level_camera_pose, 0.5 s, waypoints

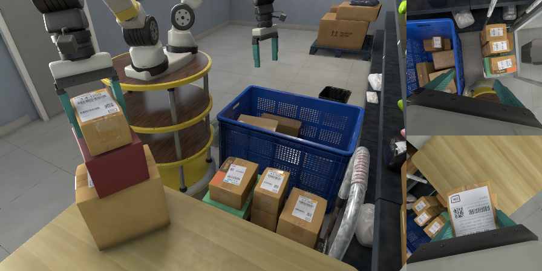R -236 293 478, 11 98 -17, -85 0 -53, 87. L 264 397 1131, 11 98 -14, -77 0 -64, 110. Camera 1343, -3 57 82, 100 4 0
R441573369511598483415500447087 L566599533511598486423500436110

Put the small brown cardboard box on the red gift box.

R441574369511598483415500447110
